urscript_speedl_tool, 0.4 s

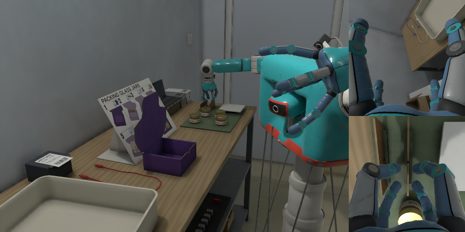R 197 506 1785, 11 96 28, 38 22 -90, 29, tips 0 -22 123, 21 0 122, 0 21 122, -22 0 123. L 180 137 529, -92 37 12, 25 32 91, 126, tips 0 73 123, 73 0 123, 0 -73 123, -73 0 123. Base. Camera 584, -1 32 95, 100 3 0

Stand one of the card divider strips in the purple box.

speedl(in_tool([-0.018, 0.018, 0.067, 0.00, 0.01, 0.00]), a=5) # right
rq_move(202) # right
set_thumb([0.000, -0.011, 0.008]) # right
set_index([0.021, 0.000, 0.012]) # right
set_middle([0.000, 0.021, 0.012]) # right
set_ring([-0.018, 0.000, 0.011]) # right
speedl(in_tool([0.000, 0.000, 0.000, 0.00, 0.00, 0.00]), a=5) # left
rq_move(0) # left
set_thumb([0.000, 0.000, 0.000]) # left
set_index([0.000, 0.000, 0.000]) # left
set_middle([0.000, 0.000, 0.000]) # left
set_ring([0.000, 0.000, 0.000]) # left
set_base([0.000, 0.000, 0.000])
